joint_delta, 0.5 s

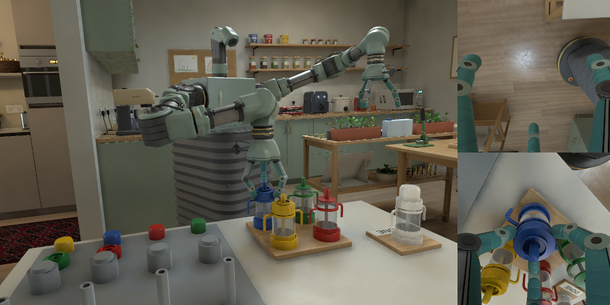R joints 72 48 -70 110 -143 124 124, 470 -245 119, 1 0 -100, 31 95 0, 52, tips 0 -34 145, 30 17 145, -29 17 146. L joints 118 47 -101 81 -119 129 -102, 526 340 336, 0 0 -100, 0 -100 0, 142, tips 0 82 147, 71 -41 147, -71 -41 147. Torso joints 319. Base. Camera 1006 -870 373, -72 67 -17, 68 73 -4

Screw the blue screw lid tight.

R497500499501498498502510t500496500i503502501m495502501 B500500500
